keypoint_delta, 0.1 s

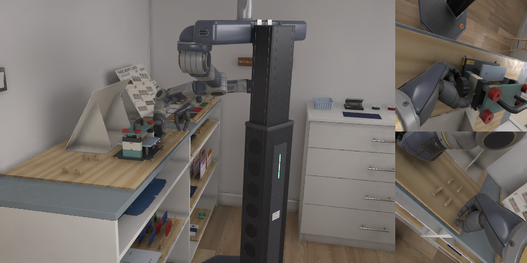R -73 545 1985, -1 100 0, -100 -1 4, 1, tips 15 35 125, 16 59 126, 6 44 74, -10 40 66, -21 39 59. L -215 517 1735, -61 26 -75, -49 -87 10, 42, tips 15 -8 124, 15 -86 125, 6 -44 74, -10 -41 65, -22 -39 60. Base. Camera 569, 0 27 96, 100 -1 0

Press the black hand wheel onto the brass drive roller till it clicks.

R502503501506499499497500499t502500501i500500500m500500500r500500500l500500500 L499500501499497500503505499t500500500i500500500m500500500r500501500l500500500 B500500500
